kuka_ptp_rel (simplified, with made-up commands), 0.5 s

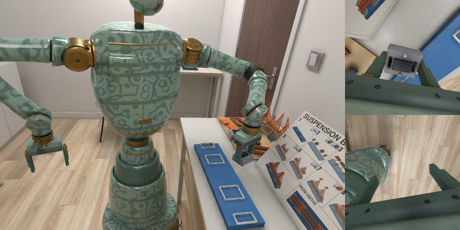R joints -6 101 -58 137 41 -47 85, 152 -398 790, 0 0 -100, 0 -100 0, 110. L joints 70 62 -82 106 101 -93 84, 440 327 854, 0 1 -100, 18 -98 -1, 63. Torso joints 327. Base. Camera 965 -249 1376, -81 38 -44, 40 92 5

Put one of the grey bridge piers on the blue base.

R: PTP_REL {A1 0.01, A2 0.00, A3 -0.01, A4 0.04, A5 -0.03, A6 -0.06, A7 0.06}
L: PTP_REL {A1 3.80, A2 -22.19, A3 0.84, A4 -19.92, A5 2.01, A6 -5.52, A7 -15.64}
L: GRIP(60.4)
